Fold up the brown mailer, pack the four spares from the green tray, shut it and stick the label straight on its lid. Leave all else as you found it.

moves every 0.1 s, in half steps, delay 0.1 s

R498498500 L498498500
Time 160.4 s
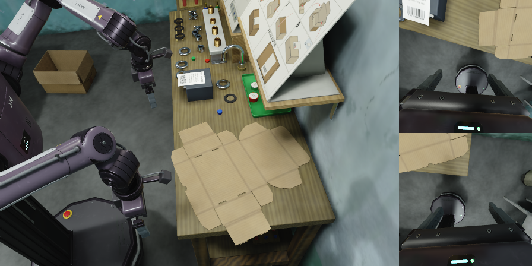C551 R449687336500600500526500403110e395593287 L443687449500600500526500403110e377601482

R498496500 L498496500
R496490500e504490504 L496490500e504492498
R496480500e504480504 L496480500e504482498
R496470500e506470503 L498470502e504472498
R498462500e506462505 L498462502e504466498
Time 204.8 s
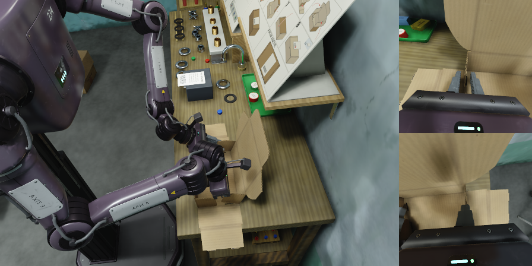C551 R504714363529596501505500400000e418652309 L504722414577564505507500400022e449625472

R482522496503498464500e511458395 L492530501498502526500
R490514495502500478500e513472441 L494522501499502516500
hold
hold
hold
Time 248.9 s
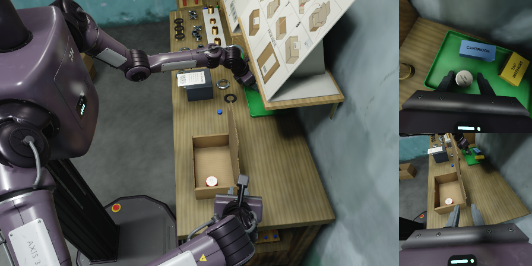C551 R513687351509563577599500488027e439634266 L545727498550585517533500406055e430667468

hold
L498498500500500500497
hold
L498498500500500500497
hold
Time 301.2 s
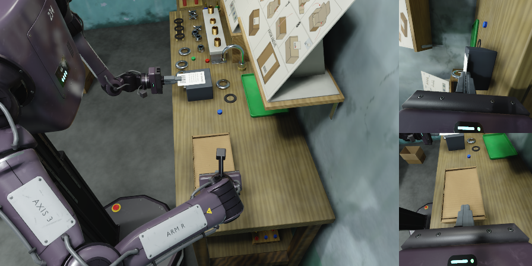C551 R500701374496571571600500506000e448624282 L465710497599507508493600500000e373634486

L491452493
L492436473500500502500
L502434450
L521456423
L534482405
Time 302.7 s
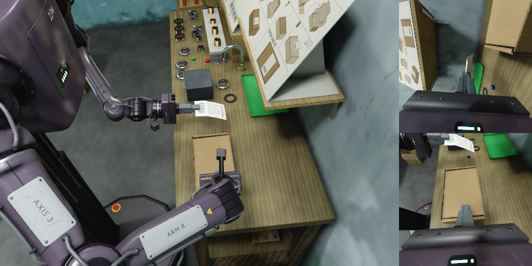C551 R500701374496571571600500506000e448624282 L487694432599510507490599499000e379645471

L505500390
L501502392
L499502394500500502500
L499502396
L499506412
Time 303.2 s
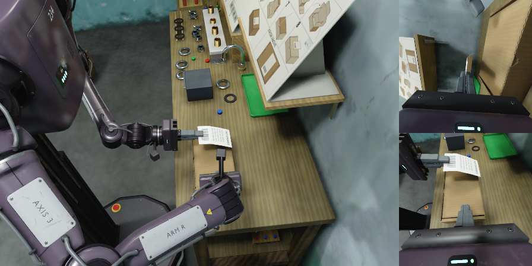C551 R500701374496571571600500506000e448624282 L489695405599512506488599499000e381652454

L498514434500502502500
L493526467499502506500
L489538493499500512500
L488542503499500512500
L488538501499500510500
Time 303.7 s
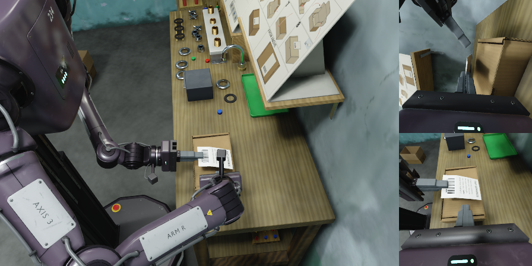C551 R500701374496571571600500506000e448624282 L488702390598518506482598499000e383654440

L488538501499500510500
L488534501499500508500
L492520501
L496506502500500502500
hold
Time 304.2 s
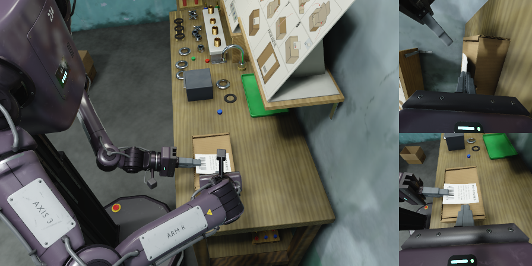C551 R500701374496571571600500506000e448624282 L486710389597524506476597499000e383654438

hold
hold
hold
L498498504
hold
hold
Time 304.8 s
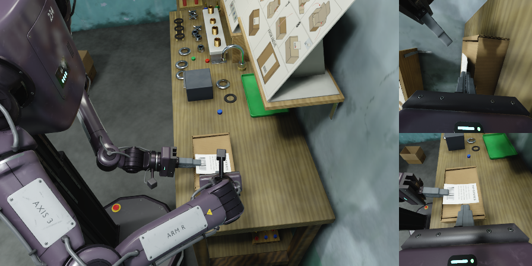C551 R500701374496571571600500506000e448624282 L486710390597524506476597499000e383654438

hold
L504498504
L508498505
L506498503
hold
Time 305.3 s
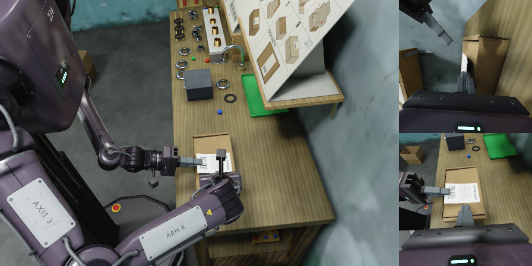C551 R500701374496571571600500506000e448624282 L487710390597524506476597499000e384654438

hold
hold
R494500528
R491504557500500498500
R487510577
R487518577500500498500 L498500502498500500510
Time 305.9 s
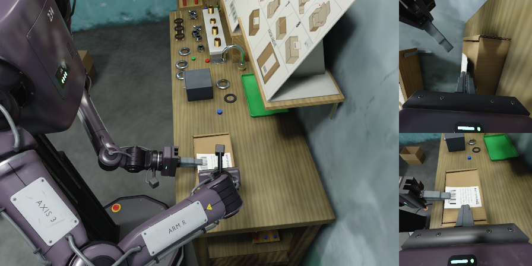C551 R499702382496571571600499506000e450627287 L487710390597524506476597499000e384654438

R489528555 L498500502500500500509
R494534528500500496500 L498498502500500500500
R497534510 L498496502
R498528504 L498496502
R498514502
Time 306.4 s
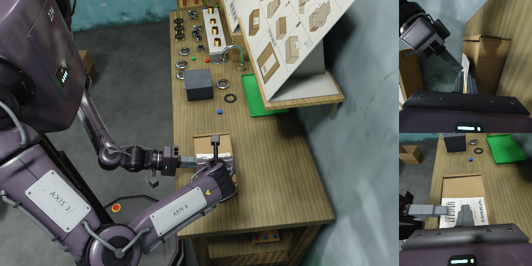C551 R497710392497570571600497506000e450632294 L487710390597524506476597499008e384654438

R498508500 L494496501
L475492512
L460488525
L473494540
L494498552
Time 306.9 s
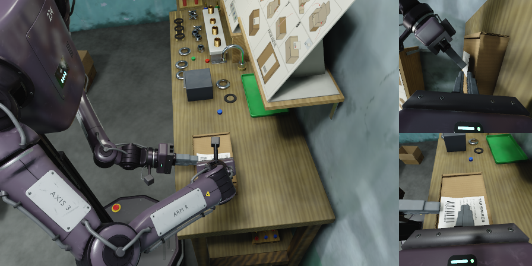C551 R497711392498570572600497507000e450632295 L481708393597525506475597499008e379653444

L505502557
L508504553e504496545
L503510534
R498508500498502500540 L501518512
R498508500498502500540 L498514502
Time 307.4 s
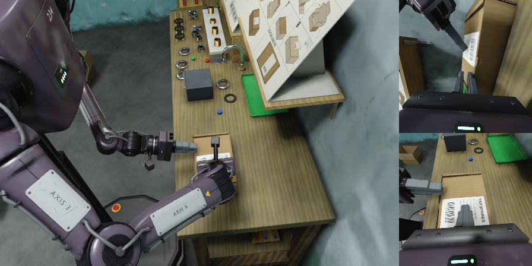C551 R497711392498570572600497506000e450632294 L482710405597524506476597499008e380652452

R496508500498500500540 L498508500
R496508500498500502540
R494506499498500502540
R492506499498498502540
R498506500498500500540
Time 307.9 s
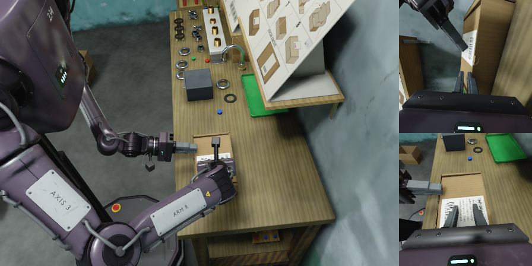C551 R497711392498570571600497506048e450632294 L482710405597523506477597499007e380652451

R504506500498502500530
hold
hold
hold
hold
R494474497 L497476506
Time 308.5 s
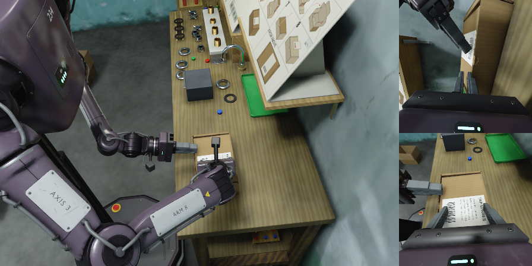C551 R498711392499570571600497505085e450632294 L482710405597523506477597498007e380652451

R493446487 L495448516500500502540
R495432459 L488434541500500500540
R490440429 L482440569500502500540
R489450413e478452434 L481450587500502500540
R490460411 L480462589500500500540
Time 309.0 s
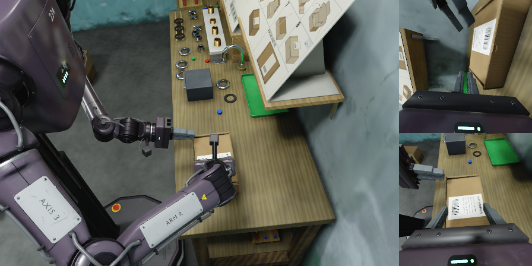C551 R496698381498571571600497505085e446624280 L480697417597525505475597499017e374645470

R492472427 L486472575500498498540
R494482449 L489480553500500498528
R496490474 L494488528
R499496492
L498500502
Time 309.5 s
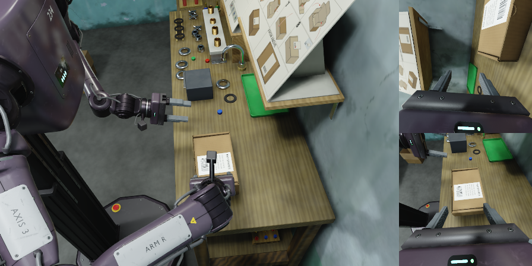C551 R495692366498571571600497506085e441617272 L477691431597524505476597499066e372638480

hold
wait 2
R498498502
R498498504 L498502500
hold
L498500500
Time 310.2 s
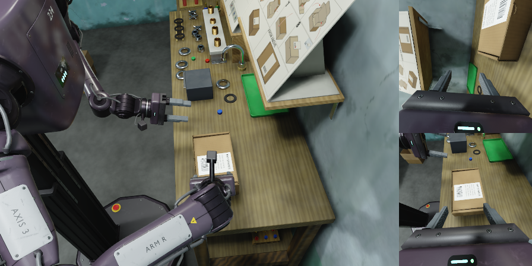C551 R495692366498570571600497506085e442618273 L477691431597524505476597499066e372638480

hold
hold
hold
hold
hold
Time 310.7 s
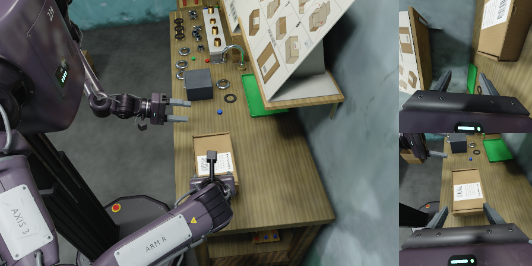C551 R495692366498570571600497506085e442618273 L477691431597524505476597499066e372638480

hold
hold
hold
hold
hold
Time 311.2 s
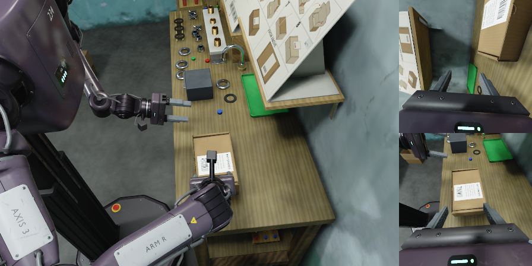C551 R495692366498570571600497506085e442618273 L477691431597524505476597499066e372638480

done
